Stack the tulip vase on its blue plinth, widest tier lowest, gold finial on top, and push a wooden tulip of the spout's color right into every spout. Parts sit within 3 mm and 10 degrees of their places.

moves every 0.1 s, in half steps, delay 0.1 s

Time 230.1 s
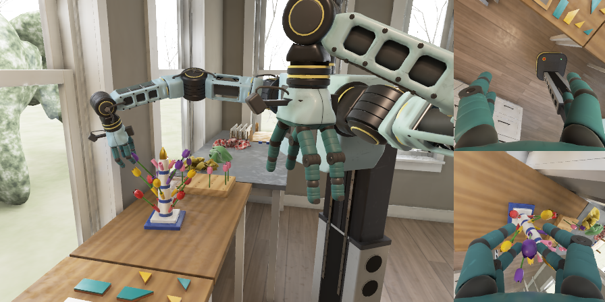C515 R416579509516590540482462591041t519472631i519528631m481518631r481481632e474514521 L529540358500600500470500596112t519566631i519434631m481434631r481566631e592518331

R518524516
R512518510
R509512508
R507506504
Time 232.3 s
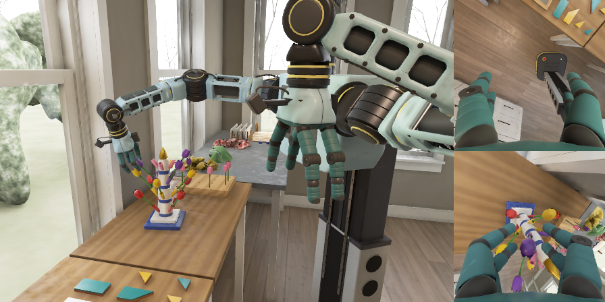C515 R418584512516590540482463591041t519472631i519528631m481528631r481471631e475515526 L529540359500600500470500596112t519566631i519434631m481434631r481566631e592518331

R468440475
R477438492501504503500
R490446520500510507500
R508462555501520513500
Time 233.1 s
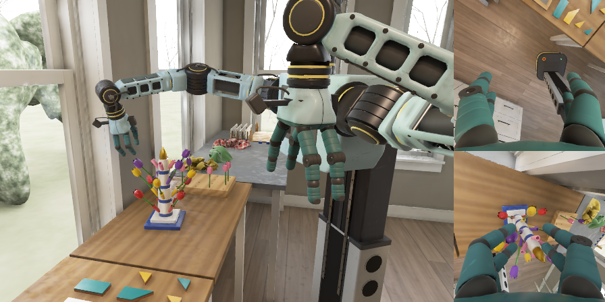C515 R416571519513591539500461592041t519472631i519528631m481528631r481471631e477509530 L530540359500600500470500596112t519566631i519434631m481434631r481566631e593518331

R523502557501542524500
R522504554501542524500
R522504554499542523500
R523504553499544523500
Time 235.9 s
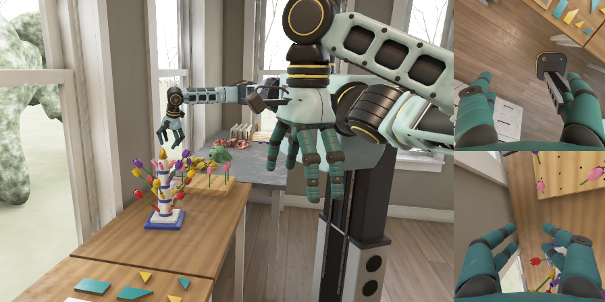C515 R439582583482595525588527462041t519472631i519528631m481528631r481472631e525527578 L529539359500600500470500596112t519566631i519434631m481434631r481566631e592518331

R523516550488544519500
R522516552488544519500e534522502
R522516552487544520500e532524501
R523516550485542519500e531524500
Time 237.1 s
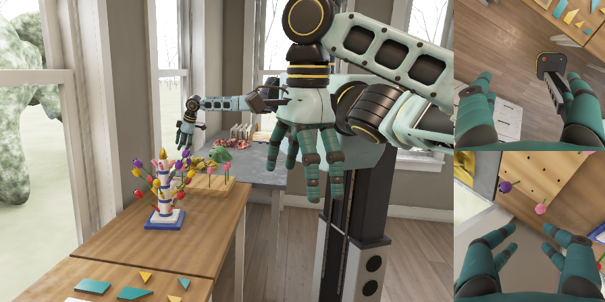C515 R449592609469593519525527407041t519472631i519528631m481528631r481472631e540536578 L529539359500600500470500596112t519566631i519434631m481434631r481566631e592518331

R519520548482542517500e510522495
R522522547480542516500e508518495
R521526549481542514500e503516495
R522532554480542516500
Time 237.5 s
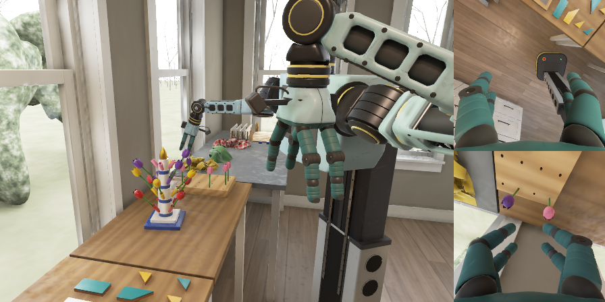C515 R452596618464592517498518402041t519472631i519528631m481528631r481472631e541539577 L529539359500600500470500596112t519566631i519434631m481434631r481566631e592518331

R524538560481542514500 L503500499
R525554565483536513500
R525566565485530512500e467526489
R519578548492520509500e464536486
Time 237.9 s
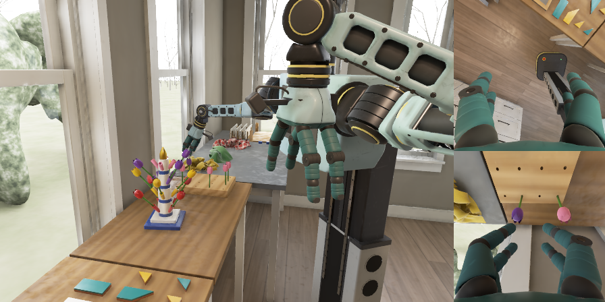C515 R456603628461591515474505404041t519472631i519528631m481528631r481472631e540542577 L530539359500600500470500596112t519566631i519434631m481434631r481566631e592518331

R512582526
R506574509
R503560502
R501540498
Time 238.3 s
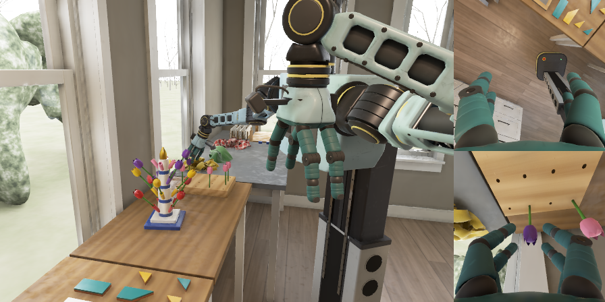C515 R458616634459590515465499406041t519472631i519528631m481528631r481472631e533547574 L529539359500600500470500596112t519566631i519434631m481434631r481566631e592518331

R501524498
hold
hold
hold
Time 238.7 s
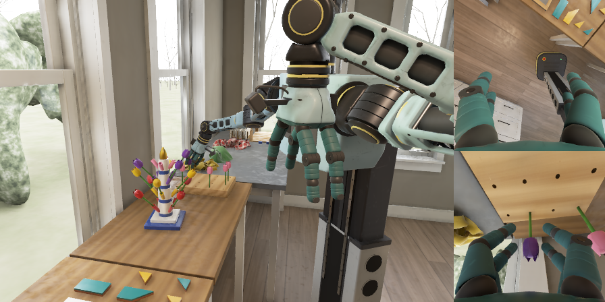C515 R458622634459590515465500406041t519472631i519528631m481528631r481472631e531549573 L529539359500600500470500596112t519566631i519434631m481434631r481566631e592518331

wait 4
R502498497
hold
hold
hold
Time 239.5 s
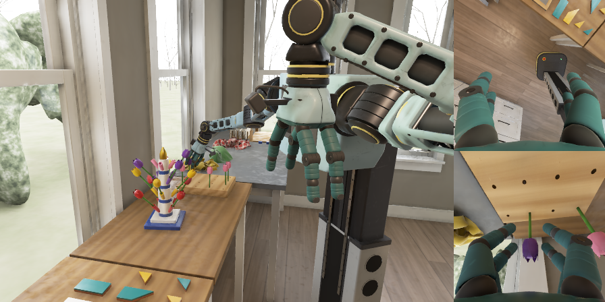C515 R458622634459590515465500406041t519472631i519528631m481528631r481472631e531549573 L529539359500600500470500596112t519566631i519434631m481434631r481566631e592518331

R502498497
R503498495498500499500
hold
hold
hold
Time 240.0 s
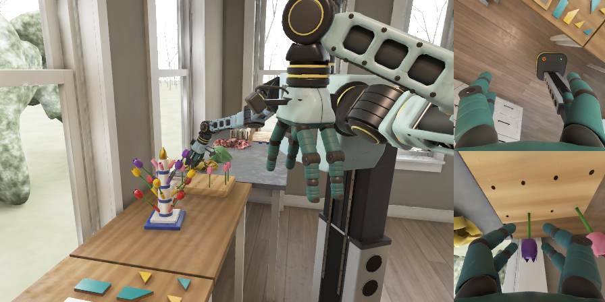C515 R458622633459590515465500406041t519472631i519528631m481528631r481472631e531549573 L529539359500600500470500596112t519566631i519434631m481434631r481566631e592518331

hold
hold
Rm500489500r500512500
hold
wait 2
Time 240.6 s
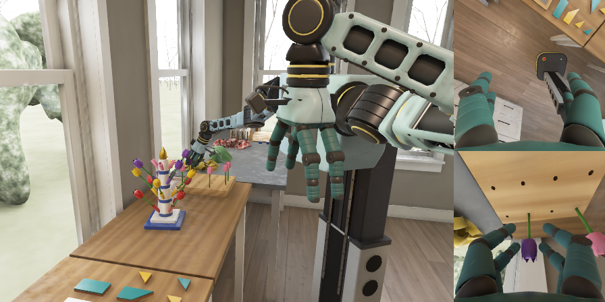C515 R458622633459590515465500406041t519472631i519528631m481521631r481479632e531549573 L529539359500600500470500596112t519566631i519434631m481434631r481566631e592518331

Rm500494500r500505499
Rm500491499r500507498
Rm500488498r500509496
Rm500487497r500512496
Rm500486496r500513495
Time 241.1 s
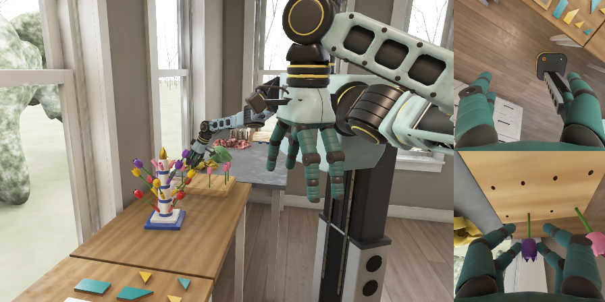C515 R458622633459590515465500406041t519472631i519528631m481518632r481481632e531549573 L529539359500600500470500596112t519566631i519434631m481434631r481566631e592518331

Rm500486494r500516494
hold
hold
R501484498
R502466497
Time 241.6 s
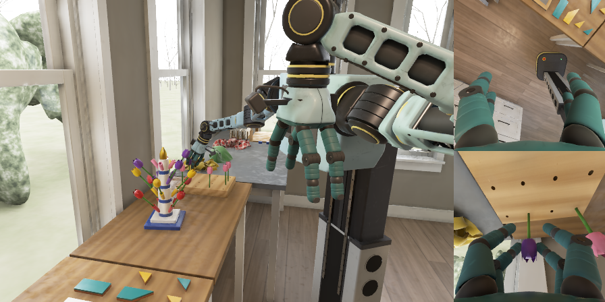C515 R458622633459590515465500406041t519472631i519528631m481518632r481481631e531549573 L529539359500600500470500596112t519566631i519434631m481434631r481566631e592518331

R502430497e532478513
R502402497e537470516
R496378483497500498500e533464516
R487372468492500495500e519460515
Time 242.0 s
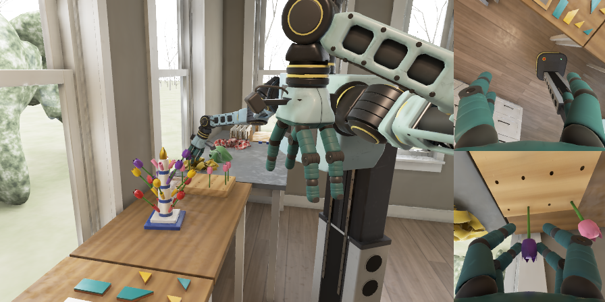C515 R458613633459590515465500406041t519472631i519528631m481518632r481481631e536546575 L529539359500600500470500596112t519566631i519434631m481434631r481566631e592518331

R476376445486498489500e500460512
R466384426482498484500e479458511
R457396411480498483500e464460508
R453406402478498482500e456456506
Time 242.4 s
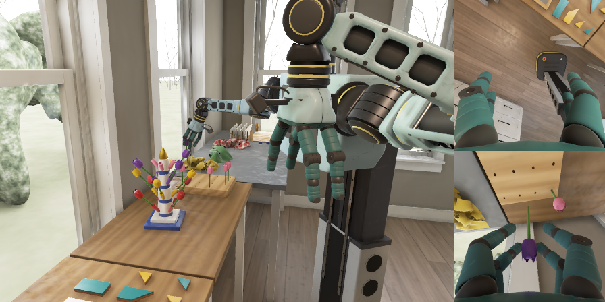C515 R455592626464593509465496406041t519472631i519528631m481518632r481481631e538539577 L530539359500600500470500596112t519566631i519434631m481434631r481566631e592518331

R451416394476498482500e446456504
R452422389476498482500e443456500
R449428385477498481500e435456494
R449434383477496481500e433450491
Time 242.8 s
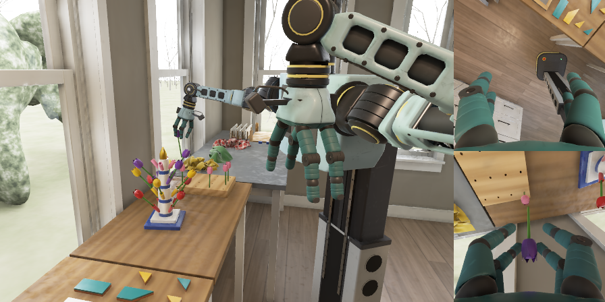C515 R447577608474596497465488407041t519472631i519528631m481518632r481481631e530532578 L529539359500600500470500596112t519566631i519434631m481434631r481566631e592518331

R448442380477496481500
R448450377476498482500
R447458374476498482500
R448468373476498482500
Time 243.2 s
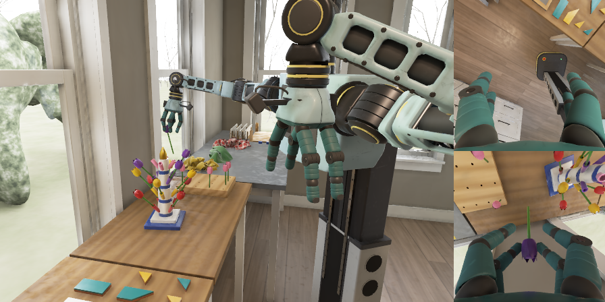C515 R438567588485598484464480409041t519472631i519528631m481518632r481481631e519524576 L529539359500600500470500596112t519566631i519434631m481434631r481566631e592518331

R451486372476498482500
R454504374477498483500
R463528389482498487500
R473544412486500491500
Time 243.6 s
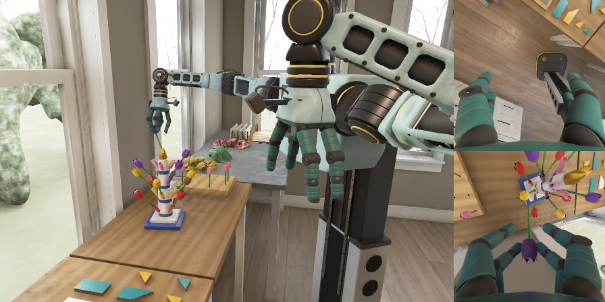C515 R429565566496596472462472412040t519472631i519528631m481518632r481481631e507515570 L529539359500600500470500596112t519566631i519434631m481434631r481566631e592518331

R486548439
R496544462494500498500
R501530479
R501518491
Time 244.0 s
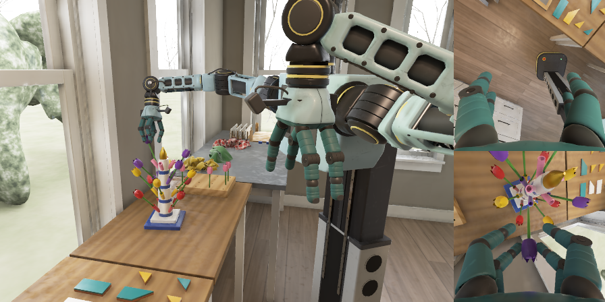C515 R425572553501594467461469413041t519472631i519528631m481518632r481481631e501514566 L529539359500600500470500596112t519566631i519434631m481434631r481566631e592518331

hold
R501502498
hold
hold
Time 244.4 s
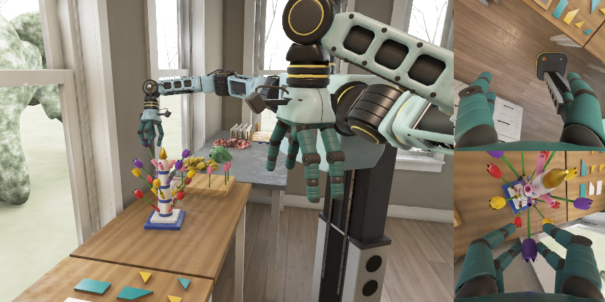C515 R425575552501594466462469413041t519472631i519528631m481518632r481481631e501515566 L529539359500600500470500596112t519566631i519434631m481434631r481566631e592518331

hold
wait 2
R504498498497502501500
R505502496496504502500
R510508492
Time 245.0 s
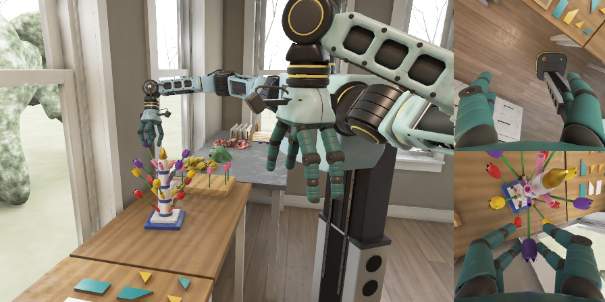C515 R425575552500594465461468414041t519472631i519528631m481518632r481481631e501515566 L529539359500600500470500596112t519566631i519434631m481434631r481566631e592518331

R514516490
R517524485
R519528481
R519528481
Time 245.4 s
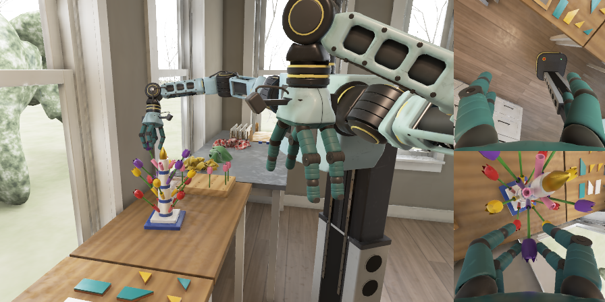C515 R427578550499593464460467414041t519472631i519528631m481518632r481481631e503516568 L529539359500600500470500596112t519566631i519434631m481434631r481566631e592518331

R517524485
R512516489
R510510492
hold
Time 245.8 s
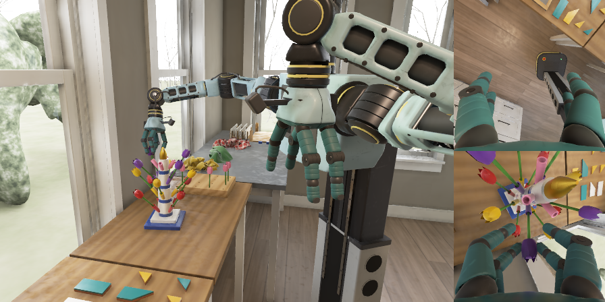C515 R429582548499593464460467414041t519472631i519528631m481518632r481481631e505518569 L529539359500600500470500596112t519566631i519434631m481434631r481566631e592518331

R504502498
R503500499
hold
hold
hold
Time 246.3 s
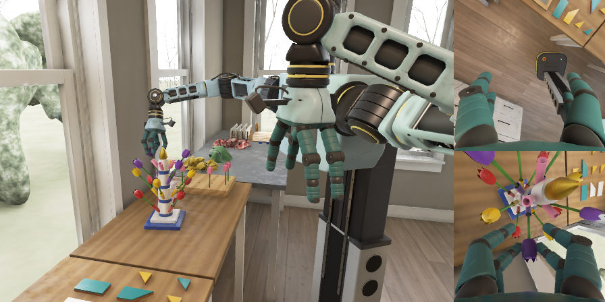C515 R430583547499593464460467414041t519472631i519528631m481518632r481481631e505518569 L529539359500600500470500596112t519566631i519434631m481434631r481566631e592518331

hold
Rm500513500r500487500
Rm500512500r500488500
Rm500512499r500488499
Rr500493500
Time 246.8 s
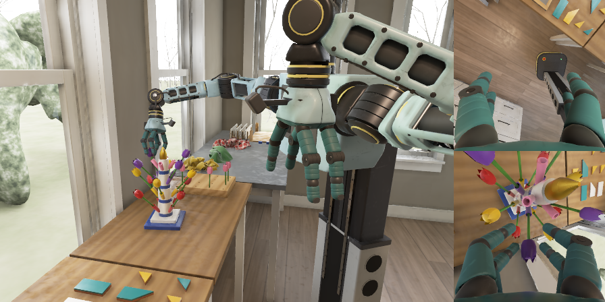C515 R430583547499593464460467414041t519472631i519528631m481527632r481473631e505518569 L529539359500600500470500596112t519566631i519434631m481434631r481566631e592518331

Rm500501500r500499500
Rm500499500r500502500
Rm500498500
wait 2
R502486504
R502470511
